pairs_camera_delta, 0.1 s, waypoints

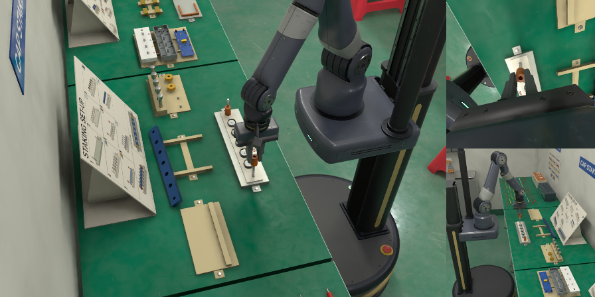R 87 24 1424, 0 71 71, -97 17 -18, 18. Base. Camera 1925, 0 -71 -71

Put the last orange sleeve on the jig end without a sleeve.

position x=+0 y=+8 z=+9 rotation rx=+0.0 ry=+0.0 rz=+0.0 grip=-18 | base forward=+0 left=-1 turn_left=+0.1
